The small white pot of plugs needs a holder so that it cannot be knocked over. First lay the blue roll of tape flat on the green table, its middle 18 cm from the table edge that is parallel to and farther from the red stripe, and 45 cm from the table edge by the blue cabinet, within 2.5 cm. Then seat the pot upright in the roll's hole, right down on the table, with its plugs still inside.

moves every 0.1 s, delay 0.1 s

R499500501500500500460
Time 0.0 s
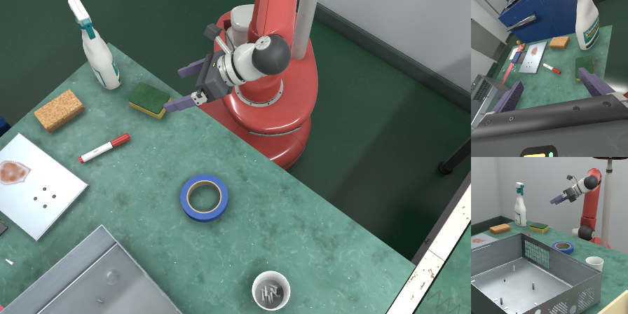C566 R467713384413550497516533593110e529698470

R501501498500499500460
R503503495501497500460
R507506490503493499460
R511510486504490499473
R515513481505487499500
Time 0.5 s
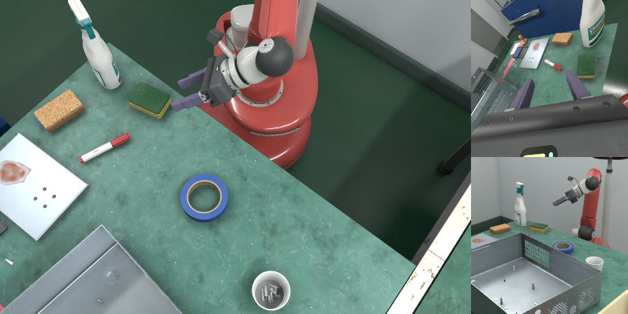C566 R470715380414550493509530595056e529698470

R518516477506485498500
R519517475506483498500
R519518474506483498500
R520518474506483498500
R520518474506483498500
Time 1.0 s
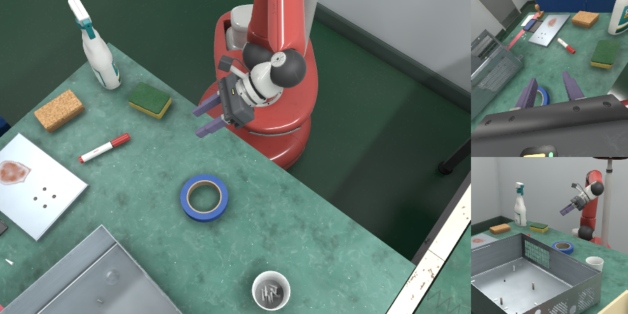C566 R480724367420554474482519596050e528698470

R519518475506483499500
R518519475507483499500
R517519475507483498500
R517519475506483498500
R516520475506483498500
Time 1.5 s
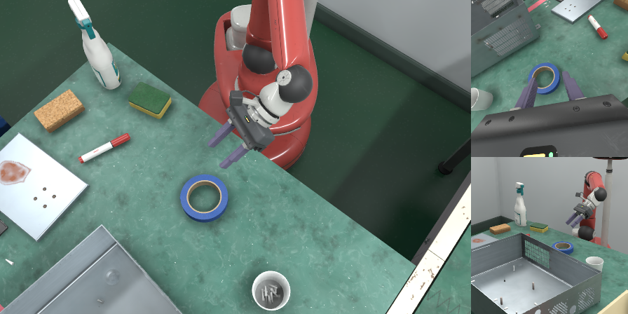C566 R491735353433561457452508587050e526698465

R515520475506483498500
R512520476506484498500
R508518479505486499500
R503515485503489499500
R499510491502493499500
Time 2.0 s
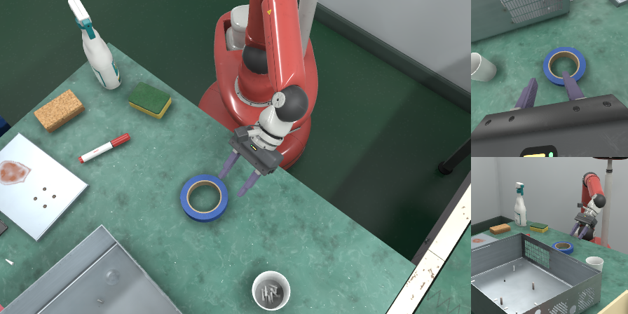C566 R498746339448568447429501570050e522698458

R498505496501496499500
hold
R499499501
hold
hold
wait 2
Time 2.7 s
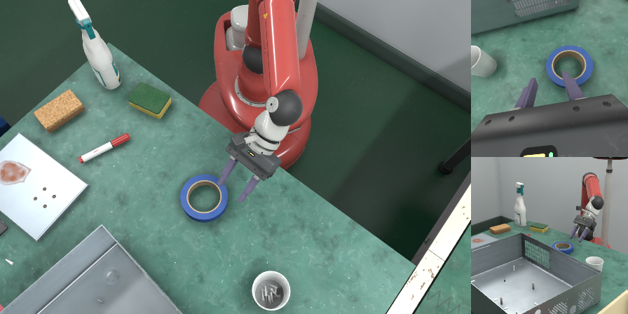C566 R498748338452569446425500567050e521698456

R498499501
hold
R499499501
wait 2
R497503498
R493508495501500500500
R488514491
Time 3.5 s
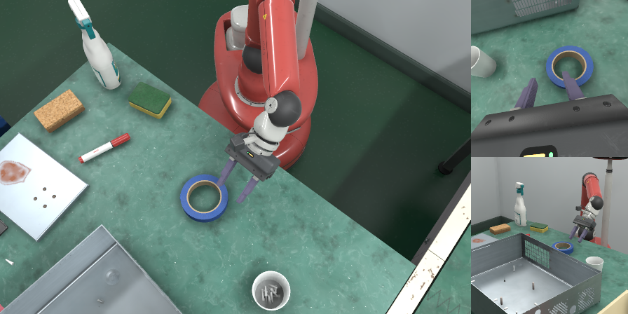C566 R497749337452569446425500567050e521698456

R486518488
R486519487
R487517488
R490512491
R493508494
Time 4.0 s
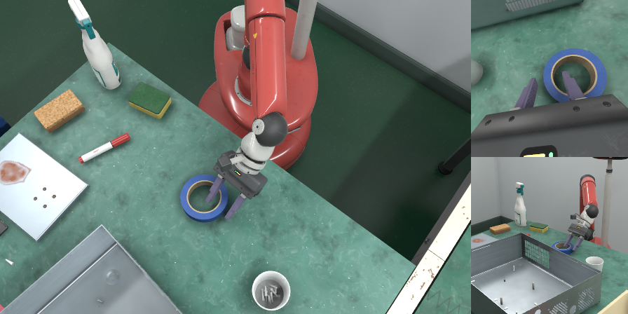C566 R490758330452569447425500567050e517699448

R497504497
hold
hold
R499499501500501500460
R499499501500501500460
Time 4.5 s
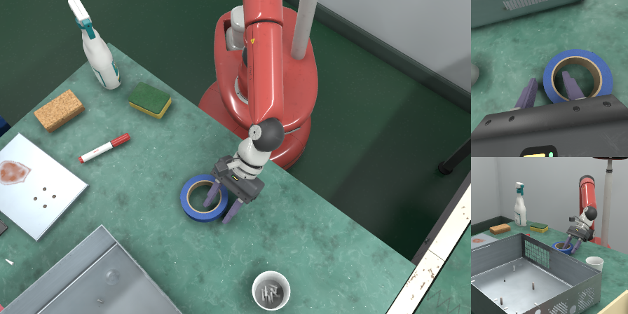C566 R489760329452569446426500567050e516700446

R500499501500500500460
R500499501500500500465
hold
hold
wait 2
R498493501
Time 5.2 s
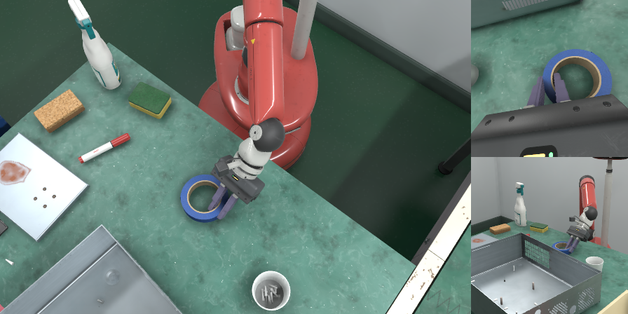C566 R489760329451569447426499567019e516700445

R496487503500501500500
R487484510499503500500
R478485517499505500500
R473492521500506500500
R474499521500507500500
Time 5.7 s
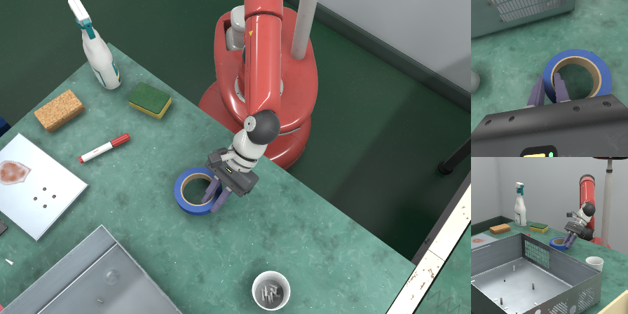C566 R484754333449569448429500570019e517699449

R480505515500505500500
R488507509
R495504504
hold
hold
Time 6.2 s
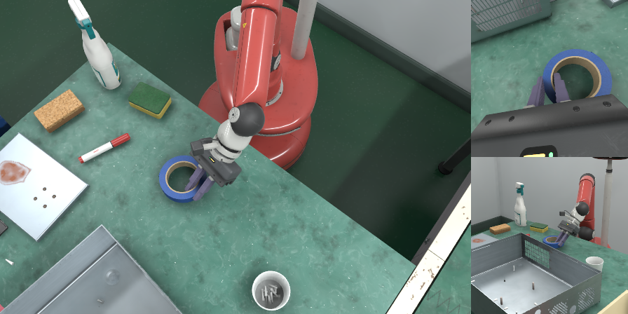C566 R475756339446569452434500575019e518699453

R500504501
R500508501
R499508500
R499507500500500500531
hold
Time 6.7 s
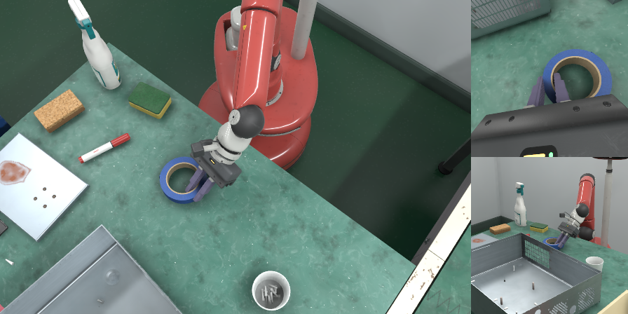C566 R475759339446569452434500575019e517699452

R500501501
hold
hold
hold
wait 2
R499492501
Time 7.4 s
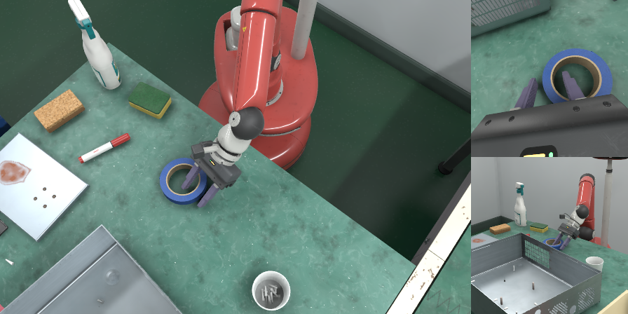C566 R475760339446569452434500575050e517699452

R500484501500500500540
R501473499500498500540
R504465496500495500540
R513461487499491500540
R523463478499486500527
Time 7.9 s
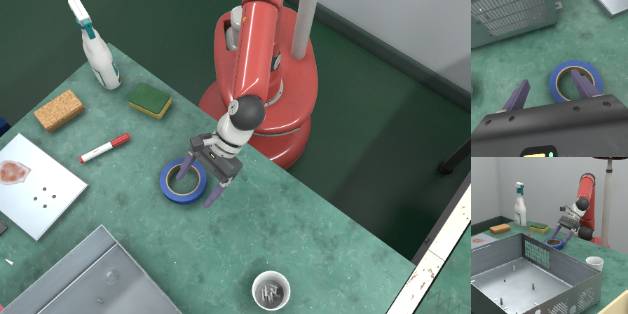C566 R476747338448569449430500571090e518698454

R530474471499483500500
R533486469499482500500
R534494469499481500500
R533496469499481501500
R533497470499481501500
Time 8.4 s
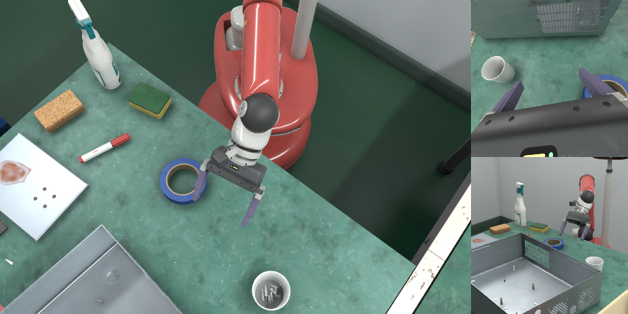C566 R494738321468568434411501545110e517699448

R534497469499481500500e489506479
R535497468498482500500e487508475
R534499467498483500500
R532502467499484500500
R525505470499487500500
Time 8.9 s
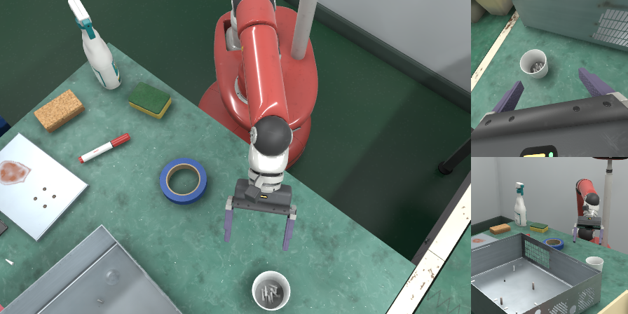C566 R513737303491567426401500512110e511703435

R515507477499492499500
R507506485499496499500
R503503493
R501500499500499500500
hold
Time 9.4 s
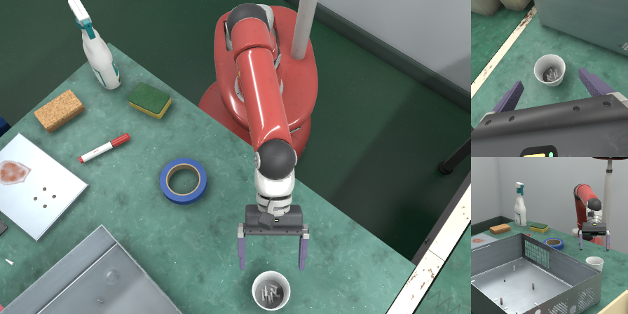C566 R519740294499566425400500501110e508708424

R498500501
hold
hold
R500503497
R500508492
R500515484
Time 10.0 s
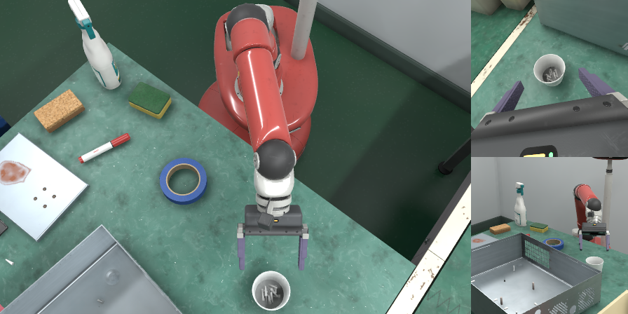C566 R519741293500567425400500501110e508709423

R499519479
R500520478499500500500
R499517481
R500512486
R499508491
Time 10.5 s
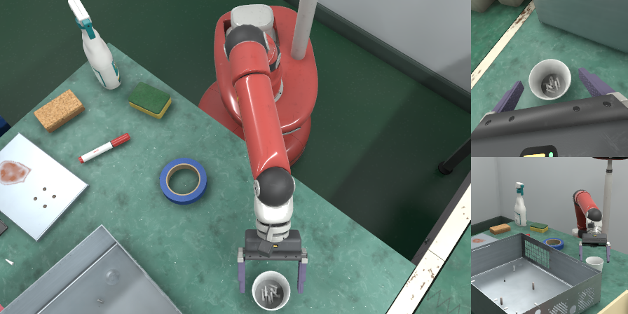C566 R519751283499566425400500501110e507715413

R500503496
hold
hold
R499499501500500500464
hold
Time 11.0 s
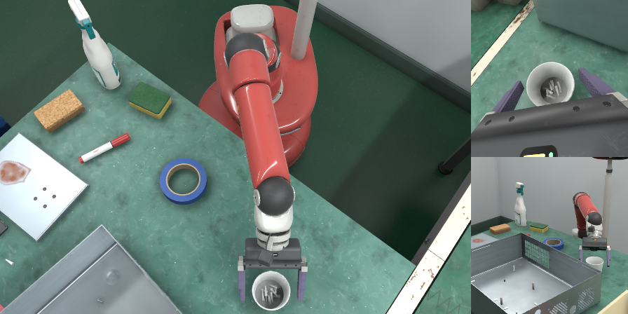C566 R519753280499566425400500501110e507717411

hold
hold
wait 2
R499499501500500500495
hold
hold
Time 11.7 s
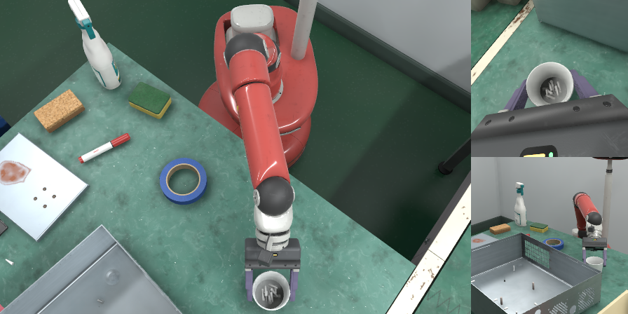C566 R519753280499566425400500501078e507717411

hold
hold
hold
R500493501
R498485502
R494477508500502500500
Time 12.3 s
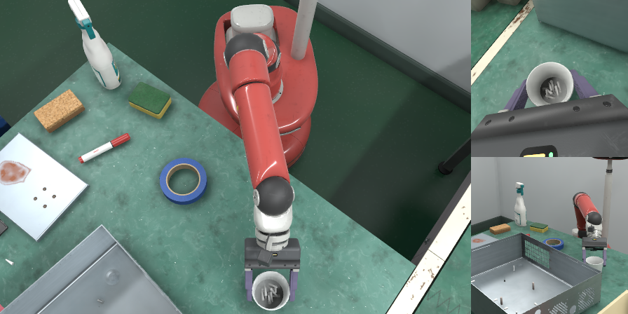C566 R519752280499566425400500501078e507717411

R489473515500504500500
R480476526500507500500
R472484536500510500500
R467492541500512500500
R466498542500513500500
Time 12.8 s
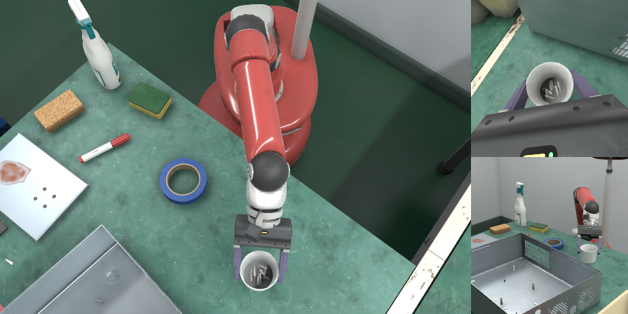C566 R511741291492566425401500511078e508710421

R466500542500514500500
R467499542501515500500
R467499543501515500500
R467500543501515500500
R466500543500515500500
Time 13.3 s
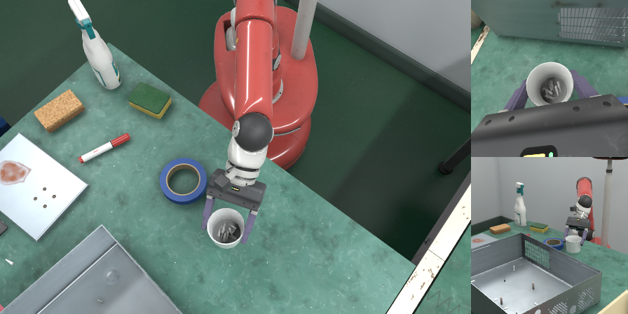C566 R492740314473566430407500537078e513701442

R466500542500514500500
R467499543501512500500
R468500542501511500500
R472502537500509500500
R477505530500506500500
